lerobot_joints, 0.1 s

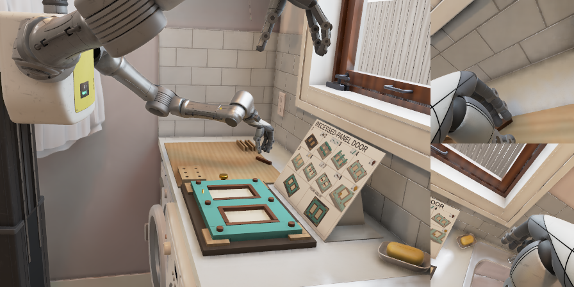R joints 79 74 -38 94 -104 95 -141, 626 -316 528, 0 0 -100, 99 -10 0, 104, tips 9 -10 133, 25 112 135, 7 113 135, -11 113 131. L joints 33 42 -37 87 16 -76 70, 728 389 88, 4 2 -100, -84 -54 -4, 20, tips 16 -32 134, 25 -69 136, 6 -69 135, -12 -69 132. Torso joints 915. Base. Camera 423 -1147 560, 7 96 -28, 100 -6 5
{"right_j1.pos": 79.1, "right_j2.pos": 74.4, "right_j3.pos": -37.7, "right_j4.pos": 93.7, "right_j5.pos": -104.2, "right_j6.pos": 95.5, "right_j7.pos": -140.6, "right_grip.pos": 100, "right_thumb_x.pos": 8.8, "right_thumb_y.pos": -9.9, "right_thumb_z.pos": 133.1, "right_index_x.pos": 24.9, "right_index_y.pos": 112.2, "right_index_z.pos": 134.9, "right_middle_x.pos": 6.5, "right_middle_y.pos": 112.7, "right_middle_z.pos": 135.3, "right_ring_x.pos": -11.4, "right_ring_y.pos": 113.1, "right_ring_z.pos": 131.3, "left_j1.pos": 33.3, "left_j2.pos": 42.1, "left_j3.pos": -36.6, "left_j4.pos": 87.3, "left_j5.pos": 16.1, "left_j6.pos": -76.4, "left_j7.pos": 70.2, "left_grip.pos": 19, "left_thumb_x.pos": 15.6, "left_thumb_y.pos": -32.3, "left_thumb_z.pos": 133.9, "left_index_x.pos": 25.1, "left_index_y.pos": -68.7, "left_index_z.pos": 135.9, "left_middle_x.pos": 6.5, "left_middle_y.pos": -68.7, "left_middle_z.pos": 135.5, "left_ring_x.pos": -11.6, "left_ring_y.pos": -69.1, "left_ring_z.pos": 131.8, "t1.pos": 914.9, "forward.pos": 0.0, "left.pos": 0.0, "turn_left.pos": 0.0}

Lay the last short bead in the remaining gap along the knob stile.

{"right_j1.pos": 79.0, "right_j2.pos": 74.5, "right_j3.pos": -37.7, "right_j4.pos": 93.8, "right_j5.pos": -104.2, "right_j6.pos": 95.4, "right_j7.pos": -140.6, "right_grip.pos": 100, "right_thumb_x.pos": 8.8, "right_thumb_y.pos": -9.9, "right_thumb_z.pos": 133.1, "right_index_x.pos": 24.9, "right_index_y.pos": 112.2, "right_index_z.pos": 134.9, "right_middle_x.pos": 6.5, "right_middle_y.pos": 112.7, "right_middle_z.pos": 135.4, "right_ring_x.pos": -11.4, "right_ring_y.pos": 113.1, "right_ring_z.pos": 131.4, "left_j1.pos": 33.7, "left_j2.pos": 44.3, "left_j3.pos": -35.2, "left_j4.pos": 81.8, "left_j5.pos": 18.7, "left_j6.pos": -70.6, "left_j7.pos": 66.6, "left_grip.pos": 19, "left_thumb_x.pos": 15.3, "left_thumb_y.pos": -32.6, "left_thumb_z.pos": 133.8, "left_index_x.pos": 25.1, "left_index_y.pos": -68.6, "left_index_z.pos": 135.9, "left_middle_x.pos": 6.4, "left_middle_y.pos": -68.7, "left_middle_z.pos": 135.4, "left_ring_x.pos": -11.6, "left_ring_y.pos": -69.0, "left_ring_z.pos": 131.8, "t1.pos": 916.0, "forward.pos": 0.0, "left.pos": 0.0, "turn_left.pos": 0.0}
